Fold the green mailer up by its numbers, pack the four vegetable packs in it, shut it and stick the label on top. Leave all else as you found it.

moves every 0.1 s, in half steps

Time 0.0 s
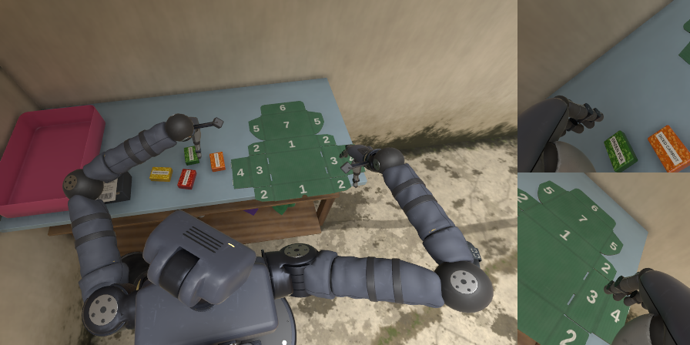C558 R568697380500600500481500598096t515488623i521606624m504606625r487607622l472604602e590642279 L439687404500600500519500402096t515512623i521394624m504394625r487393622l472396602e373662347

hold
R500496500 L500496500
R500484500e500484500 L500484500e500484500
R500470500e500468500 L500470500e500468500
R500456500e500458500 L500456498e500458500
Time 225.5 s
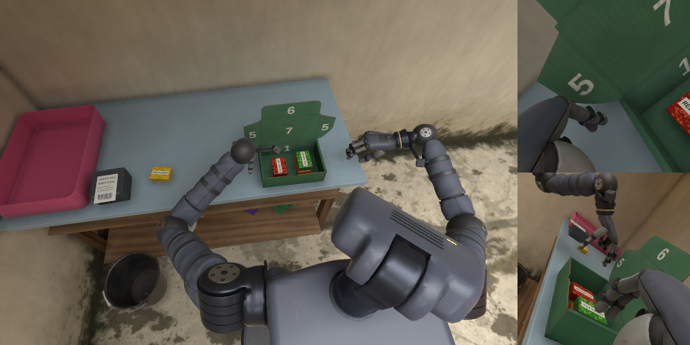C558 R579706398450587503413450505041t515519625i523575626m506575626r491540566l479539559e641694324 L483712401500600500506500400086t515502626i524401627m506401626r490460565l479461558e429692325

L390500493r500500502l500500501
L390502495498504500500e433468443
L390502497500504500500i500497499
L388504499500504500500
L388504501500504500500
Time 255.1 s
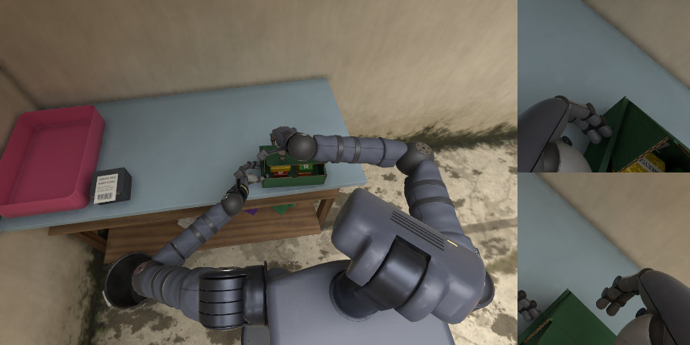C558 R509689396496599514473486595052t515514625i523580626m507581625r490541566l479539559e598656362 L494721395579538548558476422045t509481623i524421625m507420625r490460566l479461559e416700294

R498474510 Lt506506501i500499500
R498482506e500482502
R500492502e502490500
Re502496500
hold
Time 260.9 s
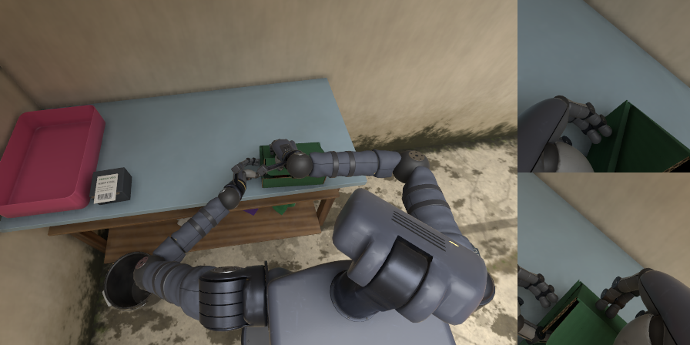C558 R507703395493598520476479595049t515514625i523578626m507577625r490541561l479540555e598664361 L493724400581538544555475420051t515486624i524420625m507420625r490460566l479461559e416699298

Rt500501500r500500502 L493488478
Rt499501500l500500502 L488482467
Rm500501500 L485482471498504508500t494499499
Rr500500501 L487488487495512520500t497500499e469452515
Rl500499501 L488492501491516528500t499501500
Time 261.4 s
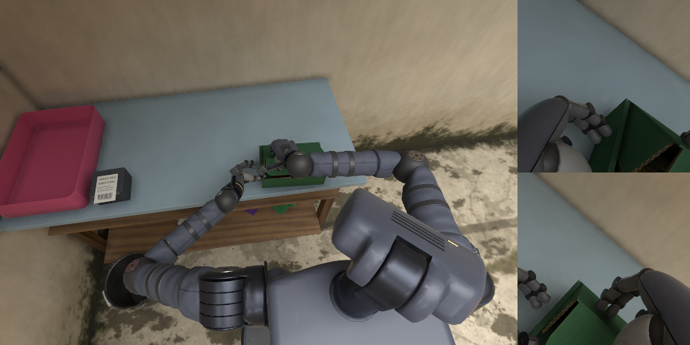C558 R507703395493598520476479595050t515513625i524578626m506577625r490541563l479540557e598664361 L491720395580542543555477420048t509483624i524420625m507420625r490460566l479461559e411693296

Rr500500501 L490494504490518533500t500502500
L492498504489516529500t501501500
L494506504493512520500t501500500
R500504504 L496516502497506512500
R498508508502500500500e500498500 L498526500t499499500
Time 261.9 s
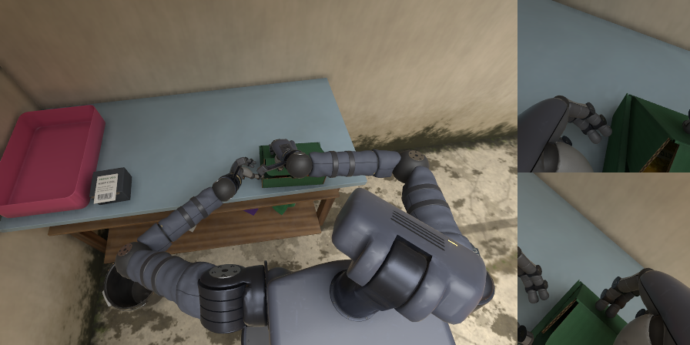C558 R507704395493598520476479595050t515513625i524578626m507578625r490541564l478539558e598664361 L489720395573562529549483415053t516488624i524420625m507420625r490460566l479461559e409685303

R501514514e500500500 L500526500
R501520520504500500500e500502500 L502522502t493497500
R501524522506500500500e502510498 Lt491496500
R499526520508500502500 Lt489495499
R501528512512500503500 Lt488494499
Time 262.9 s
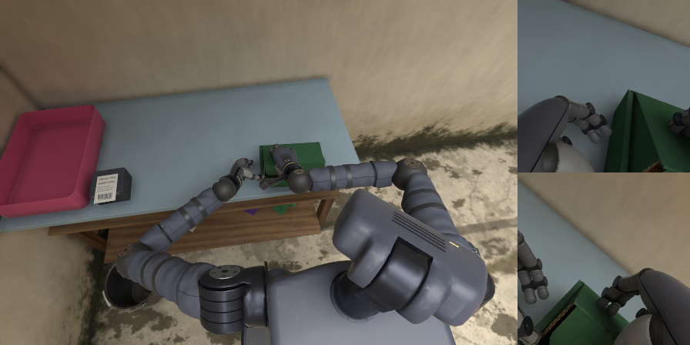C558 R507713397490593536476463590055t515510624i524581626m507581625r490541566l479539559e600672359 L489722395573562528548482414054t519489624i524420625m507420625r490460566l479461559e409686303

R500514498502500500500t499506500i500498499 Lt484491498
Rt499507500 Lt484491498
Rm500498500 Lt483491498
Ri500496500 Lt483491498
Rt498508500m500497500 Lt482491498
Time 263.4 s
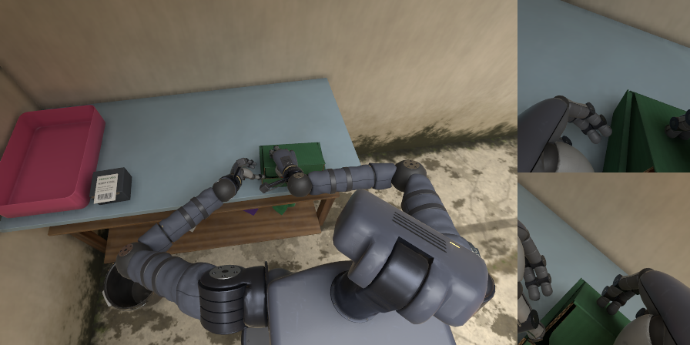C558 R507714396490592538477461589056t516511624i524582625m507582625r490541566l478539559e599673358 L489722395573562528548482414053t518488624i524420625m507420625r490460566l479461559e409686303

R500506502490500498500 L496510502t482490498
R500506500474502495500i500495500m499496500e496484506 L496498502
R500506498464502492500t499508500 L484484503t482491497
R500504498461500488500m499495500 L462472500502500504500
R502502498459500488500i500495500m499494499 L440470491506500510500t490493497
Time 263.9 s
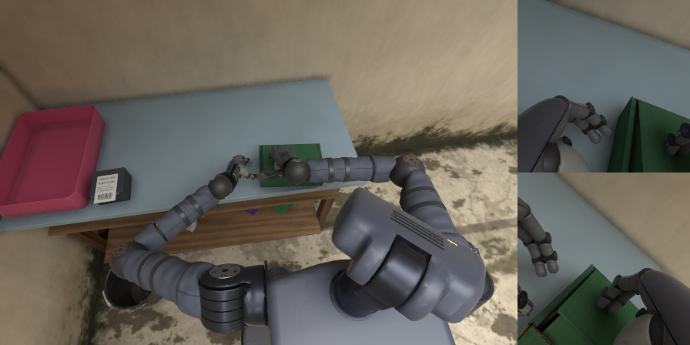C558 R507714395496599514476485596055t515512625i524581625m506583626r490541566l478539559e598669360 L484717395572564529549483415045t501480622i524420625m507420625r490460566l479461559e407683302

R502502498459500488500t498509499m500493499 L425474477511498518500t503501500
R502506496461500488500 L417482470513496523500t513506502e461442444
R502512496465500490500m500495500 L414486468515496523500t514507502e463436440
R500514498474498493500i499495500m500499500 L412488468515496523500t509505501
R500514498484498497500t501496500m500503500 L412488468513496523500
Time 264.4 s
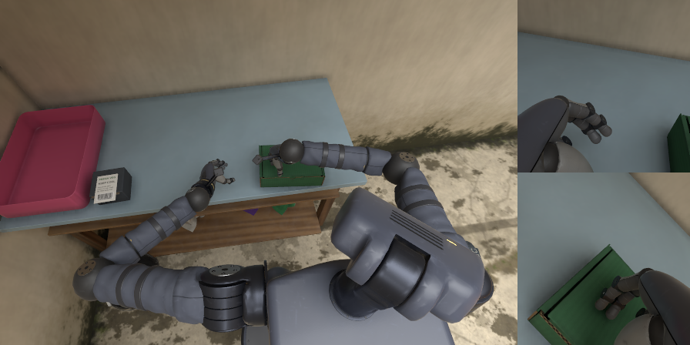C558 R508716394503599486475514596042t513520624i524578625m506577625r490541566l478539559e593667361 L460713387556573539554505416050t514486624i524420625m507420625r490460566l479461559e397667287

R500514498490500498500t501494500 L414486468513496523500
R500516498494500498500t501494500m500503500 L414486468515496523500
R500514498496500498500i499499499 L433490475511498520500
Ri500500499 L467496488
Ri500501500
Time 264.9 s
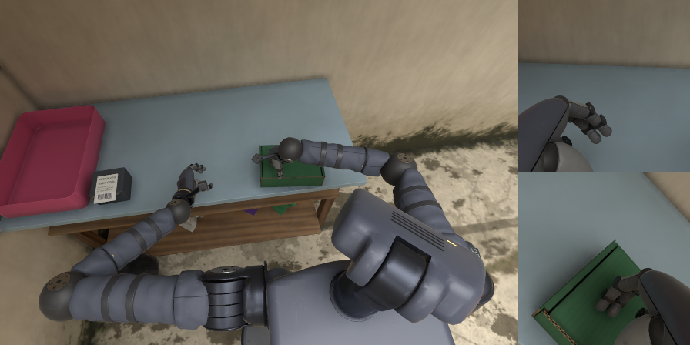C558 R508718393504598483475518595049t514514624i523577625m506580624r490541566l478539559e592667361 L444711381544577547553520418051t514486624i524420625m507420625r490460566l479461559e394651276

R502508500m501501501
Ri500502500
Ri500503500
Ri500504501
L500502502
Ri501504501m500502502
Ri501505501 L498502502
Rm500502501
Ri501506500m500503501
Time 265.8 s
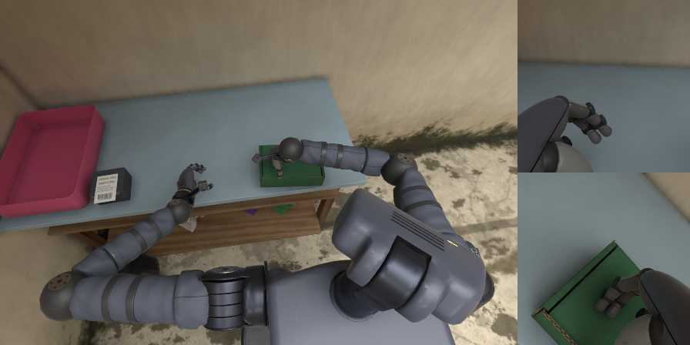C558 R508718393504598483475517595050t514514624i523578626m506580625r490541566l478539559e592667361 L444711381544577547553520418051t514486624i524420625m507420625r490460566l479461559e394651277

R502504500t501504500i500497500m500497500e500492502 L494500498502498502500t501503500i500497500m500497500
R502478500t501505500i500495500m500495500 L459494484507496512500
R506452502498498500500i500495500 L422486466511496522500
R522446501504490504500t500504500i500495500m500495500 L406480454515496525500
R540462500508480510500t500504500i500495500m500495500 L406480450517496527500
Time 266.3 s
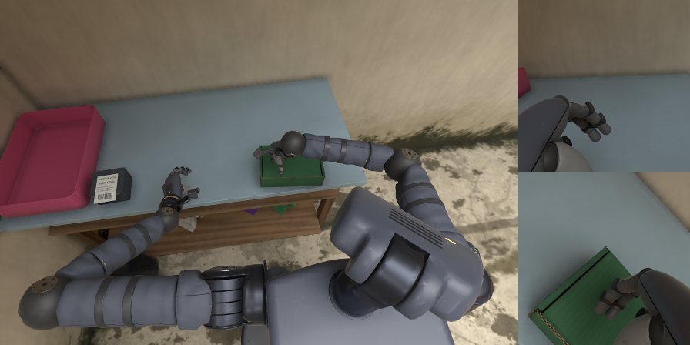C558 R510710393504599483472517595040t515519624i524574626m506575625r490541566l478539559e595663361 L429709376532578554552533421056t515489624i524417625m507417625r490460566l479461559e395638271

R554482505511474514500i500495500m500495500 L406480454515496527500
R560496507513470513500t500503500i500494500m500495500 L408482458515496527500
R556500507513472513500t500503500i500494500m500495500 L416486464513496523500
R548500504511476512500t500503500i500494500m500495500 L426488467511496520500e508488468
R544500504508478510500t500504500i500494500m500495500 L433490471511496520500e506512454
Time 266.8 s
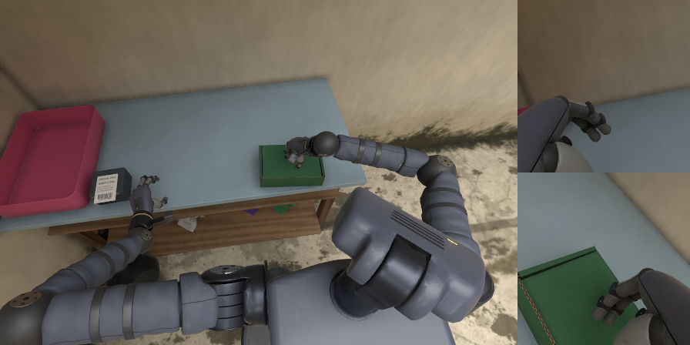C558 R523708395496600494451504587028t515523624i524565626m506568625r490541566l478539559e617665356 L407704366514576564546552428057t515489624i524417625m507417625r490460566l479461559e398627262

R540502504508480510500t500504500i500494500m500495500 L441492475511496518500e505530442
R538500504508482510500t500504500i500494500m500495500 L447494478509498516500e505538446
R536500504508482510500t500504500i500494500m500495500 L447494480509498514500e509550440
R530500505506484508500t500504500i500494500m500495500 L457494484507498512500e510546451
R520500501504490504500t500504500i500494500m500495500 L471498489504498508500e508536466
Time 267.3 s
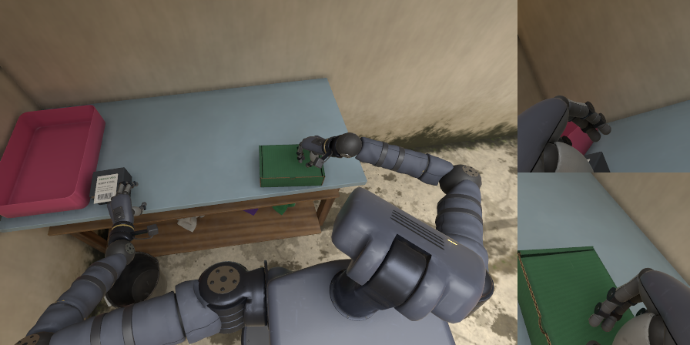C558 R533708397488599501435491575013t515529624i524556626m506559626r490541566l478539559e631667349 L391702360500570571538566435057t515489624i524417625m507417625r490460566l479461559e400637247

R514500501502494504500t500504500i500495499m500495499 L480498495502498506500e507526474
R512502501502494502500t499504500m500494499 L482498495502498506500e507528478
R512500501502494502500t499504500m500495500 L484498495e507530480
R514500501502494504500t500505500m500496500 L484498495502500504500e509536476
R514500501502494504500t500505500e516496491 L482496493504500506500e515542473
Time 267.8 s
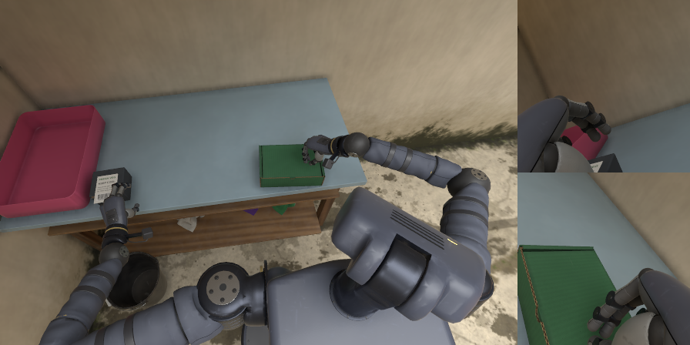C558 R537708397485599502431488571001t515535624i524551625m506551625r490541566l478539559e635667346 L385702358496569573536569437057t515489624i524417625m507417625r490460566l479461559e402646240

R512500501502494502500t500505500m500499500e514494491 L482496493504498506500e515550469
R512500501504494502500t500505500e514494491 L480492493502498506500e528576461
R512502501502494504500t500505500 L482496493502500504500e542612460
R514500499502492504500t500503499m500498499 L478504493502496504500e555640469
R516500501504492504500t501512495i498494498m499494497r500500498l501501499 L472504493500494504500e572662489
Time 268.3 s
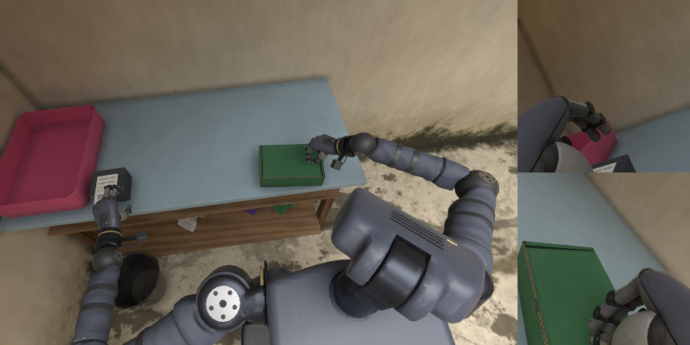C558 R540708397482598504427484566000t515541625i524551625m506551625r490541566l478539559e639666344 L380701356492566574534572439057t515489624i524417625m507417625r490460566l479461559e411670231

R516500501504492504500t502519492i497490497m499490495r500500497l501500497 L482498497504500506500e575654513
R514500503502492504500t501510497i499495499m500495498l501501497 L492494500506506506500e553606522
R516500503502492504500t500502500i500498500m500499500r500500497 L486494499504502506500e529556519
R516500501504492504500r500500497l500500498 L480496495504500506500e517532515
R516500501504494504500t500502499i500499499m499500499l500500498 L480498495504498506500e513524513
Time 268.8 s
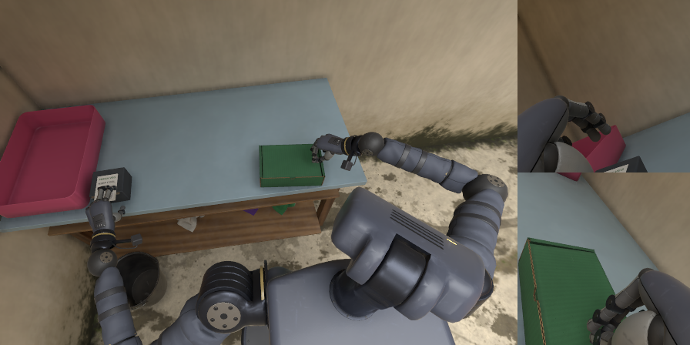C558 R544708398478597506423479560000t515541624i524550626m506549625r490541562l479540556e643665341 L375701356489563577530576442057t515489624i524417625m507417625r490460566l479461559e423695235

R516500501502494504500m500500499r499501498 L480498495504498506500e511522514
R520500503504490504500t500503499m500499499r499501500l500500501 L472496493504498508500e509522518
R538502506508480508500t501504499l500500501 L447498488507498514500e511534531
R556502507513472511500 L425498483511496520500e508538546
R566500509513468515500i500501500 L417498482513496523500e500530550
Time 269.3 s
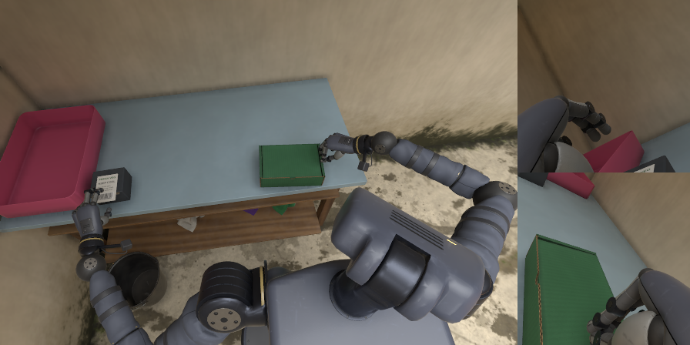C558 R553708399471595508417471547000t515540624i524548625m506550625r490541561l479540556e648666335 L363700353481557580523582447057t515489624i524417625m507417625r490460566l479461559e426703242

R566500509515468515500 L423496484511496522500e492516544
R564502509515468515500 L453498490507498514500e491506526
R556500507515470513500
R534498504508480510500
R512500501t500504498 L502498500
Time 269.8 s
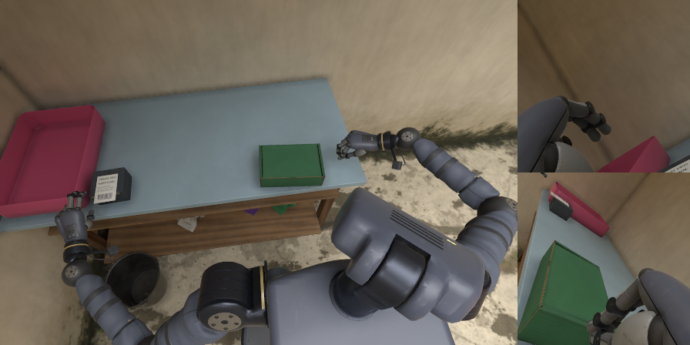C558 R567708401458590510413457522000t515540624i523548625m506550625r490541561l479540556e652673328 L352699351474550583515587452057t515489624i524417625m507417625r490460566l479461559e425705248

hold
R498500498 L498500500
Rr500500499l500500499 L500506502t500494500i500505500m500505500
L505534512e505508512
L507564524t500494500i500505500e507514522
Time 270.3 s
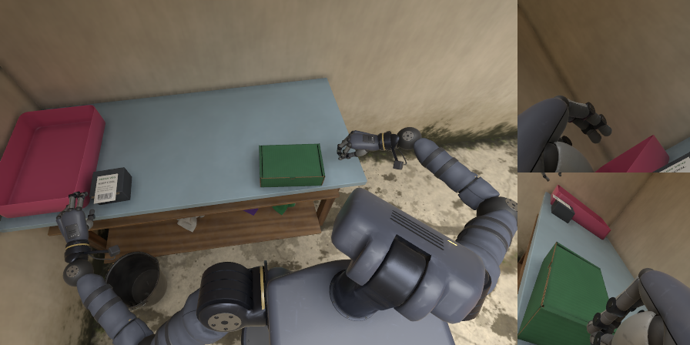C558 R567708401457590510413456520000t514540624i523548625m506550625r490541561l478540555e651673328 L352702352474550583515587452049t515485624i524421625m507420625r490460566l479461559e425706249

Ri501502500 L505580528t500496500i500505500m500505500e507516528
L505578528500502500500t500496500i500505500m500505500e503514530
L505560528e499510528
Rt500504499 L503540528t500497500i500504500m500505500e493504524
L499520528t500497500i500504500m500505500e487494519
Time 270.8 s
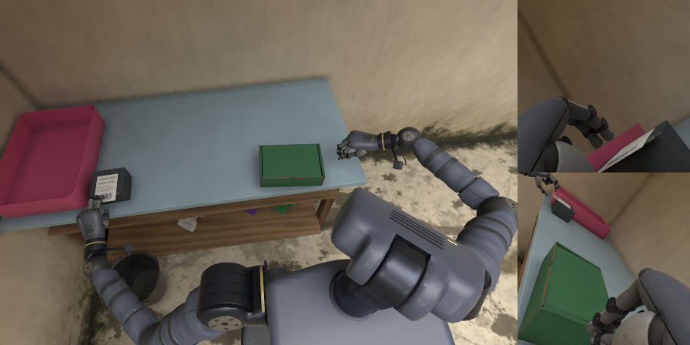C558 R567708401457590510412456520000t514540624i524548625m506550625r490541561l478540555e651673328 L354719360475550583514587452038t515480624i524427625m507427625r490460566l479461559e425709257

L495506528t500497500i500504500e483490517
L493500528t500497500i500504500m500505500e485492519
L495498524t500497500i500504500m500505500
L497500514t500497500i500504500
Lt500497500i500504500m500505500
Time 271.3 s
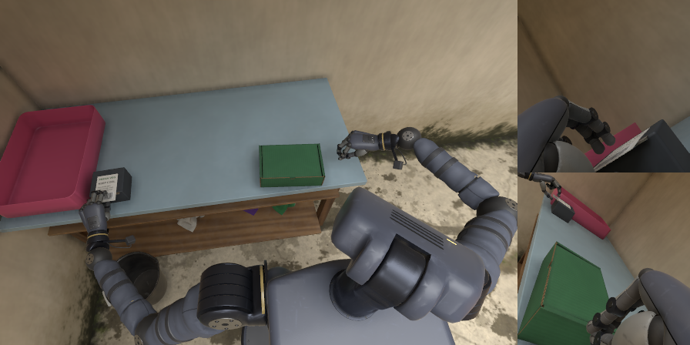C558 R567708401457590509412456520000t514540624i524548625m506550625r490541561l478540555e651673328 L353720366475550583514587452026t516476624i524434625m507435625r490460566l479461559e422708261

Lt499496500i500504500m500505500
Li500504500m500505500
Lt500496500i500504500m500505500
Lt500496500i500504500m500505500
Rt500503499 Lt500496500i500504500m500505500
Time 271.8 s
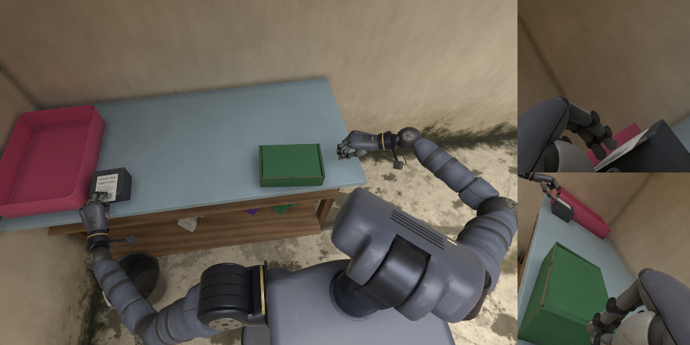C558 R567708401457590510412456520000t514540624i524548625m506550625r490541561l478540555e651673328 L352720366475550583514587452014t515470624i524440625m507442625r490460566l479461559e422708261

Lt500496500i500504500m500505500
Lt500496500i500504500m500505500
Lt500496500i500505500m500505500
Lt500496500i499505500
Lt500496500i499505500m499500499
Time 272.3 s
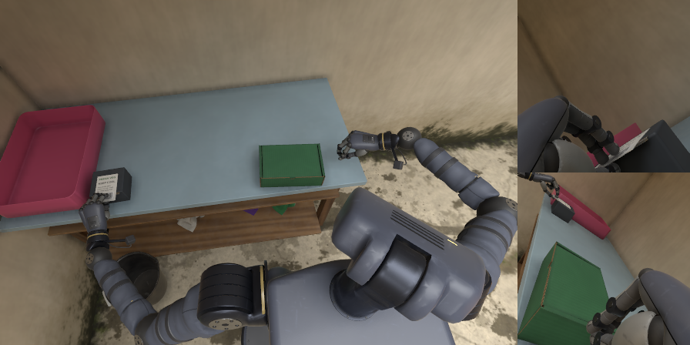C558 R567708401457590510413456520000t514540624i524548625m506549625r490541561l478540555e651673328 L352720366475550583514587452004t515466624i524446625m507447626r490460566l479461559e422708261

Lt500495500
Lt500498500i500501500m499503499
Lt501492497i499504498m500507498r500500499l500500499
Lt501486495i498507497m500509497r500500497l501500497
Lt502483493i498509496m499510495
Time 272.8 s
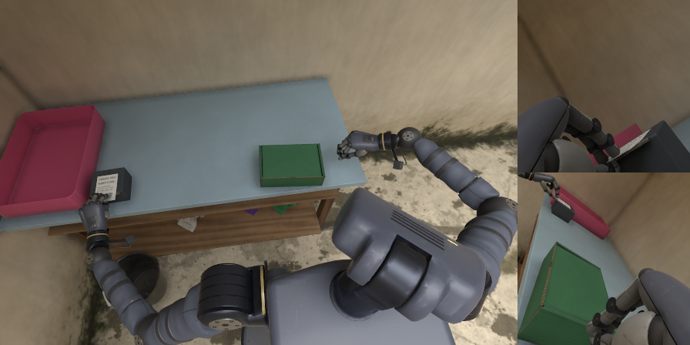C558 R567708401457590510413456520000t514540624i524548625m506549625r490541561l478540555e651673328 L352720366475550583514587452001t515463624i524448625m506448626r490460565l479461559e422708261

Lr500500497
Lt501486495m499510495r500500497l501500498
Ll500500498
Lr500500497l500500498
L502504498r500500497l500500498
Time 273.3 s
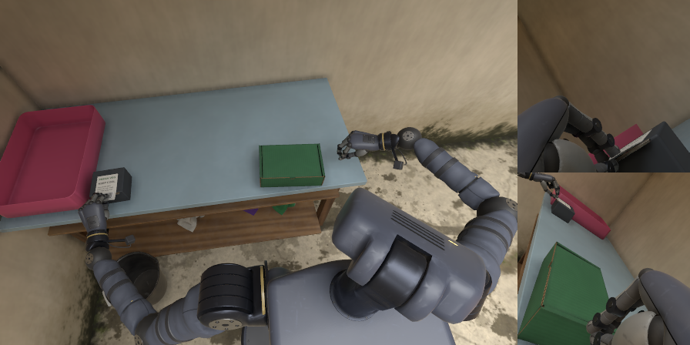C558 R567708401457590510413456520000t514540624i524548625m506549625r490541561l478540555e651673328 L352720366475549583514587453000t515461623i524449625m507448626r491460560l479461555e422708261

L504494490l500499498
L505482480
L507472472r499499498l500499498
L508468466
L507470474
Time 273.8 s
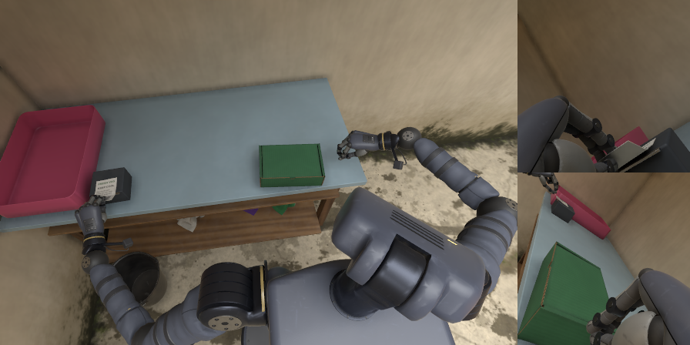C558 R567708401457590509413456520000t514540624i524548625m506549625r490541561l478540555e651673328 L353716362475550583514587452000t515460623i524450625m507450625r490460558l479460552e422706254

L503472478r500498499l500499499
L503466478
R500500500 L505458474
L507448472
L507442472
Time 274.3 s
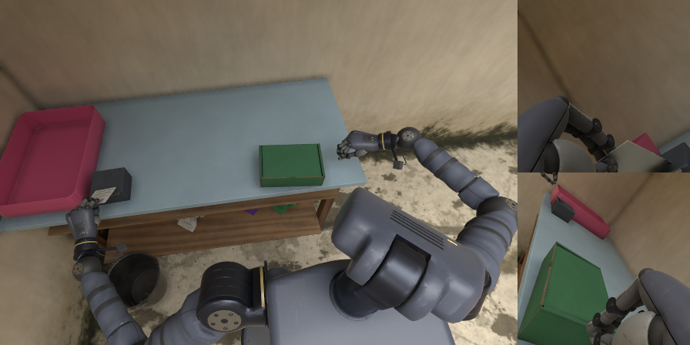C558 R567708401457590509413456520000t514540624i524548625m506549625r490541561l478540555e651673328 L355706355475550583514587452000t515460623i524450625m507450625r490458556l478459551e421700245

L505446476
L503456482
L502476490
hold
hold
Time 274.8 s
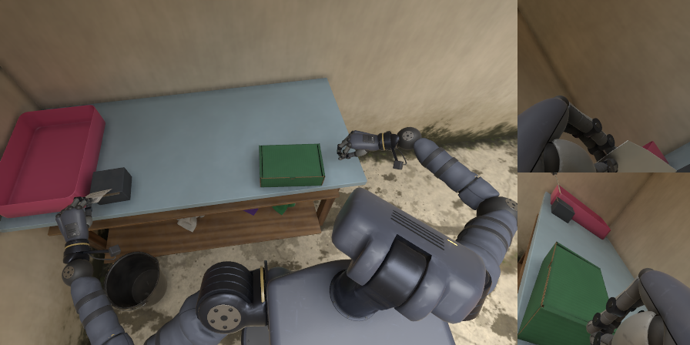C558 R567708401457590510413456520000t514540624i524548625m506549625r490541561l478540555e651673328 L356695350475550583514587452000t515460623i524450625m507450625r490458556l478459551e420694239

L506498504500502500500
L539488516500516500500e498496500
L576476531500530500500
L592470540500538500500
L596470542500538500500
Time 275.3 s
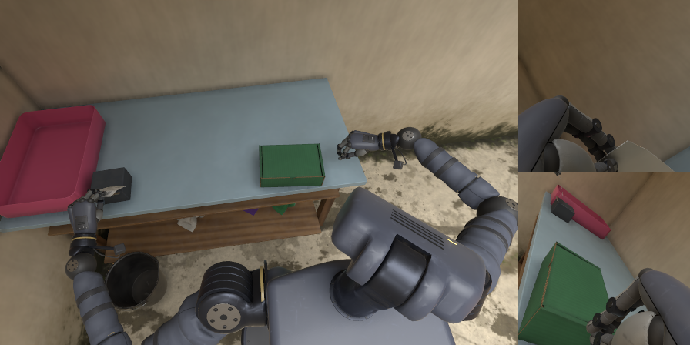C558 R567708401457590510412456520000t514540624i524548625m506549625r490541561l478540555e651673328 L369691356491550586505587450000t515460623i524450625m507450625r490458556l478459551e418691238

L594472540500538500500
L594474540500538500500e477482517
L594476540500536500500e477488525
L594480540500536500500
L592486538500534498500
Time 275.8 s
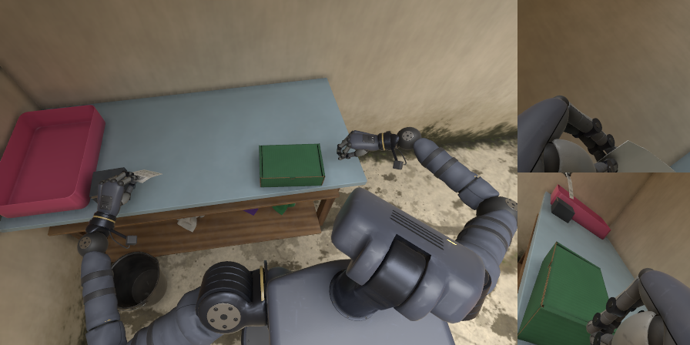C558 R567708401457590510412456520000t514540624i524548625m506549625r490541561l478540555e651673328 L396685367520550584488586451000t515460623i524450625m507450625r490458556l478459551e411686243

L592490538500532498500
L592494536502532500500e482496541
L590498534502530500500e484500543
L563502523500520500500
L535502512500512500500
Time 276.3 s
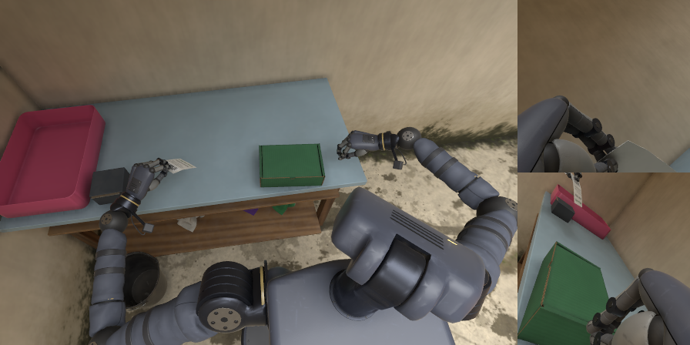C558 R567708401457590510412456520000t514540624i524548625m506549625r490541561l478540555e651673328 L420684375541550576476587456000t515460623i524450625m507450625r490458556l478459551e406684253

L522498501502510502500e472444505
L520500503500508500500e452392510
L523504511e459400522
L523506515498504498500e477442525
L523502511500506500500e487468523
